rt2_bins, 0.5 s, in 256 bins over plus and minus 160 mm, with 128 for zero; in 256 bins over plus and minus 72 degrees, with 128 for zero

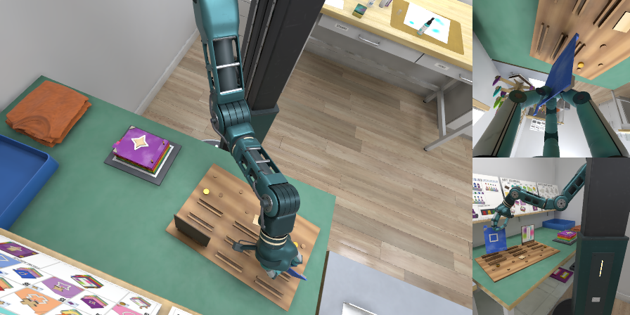R -19 593 193, -41 35 -84, -77 -63 11, 0, tips 0 -9 152, 5 3 152, -5 3 150. Base. Camera 215 558 863, -25 -39 -89, -95 26 15

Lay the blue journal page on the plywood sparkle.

0 189 56 134 124 152 107 200 128 128 128 128 128 128 128 128 128 128 128 128
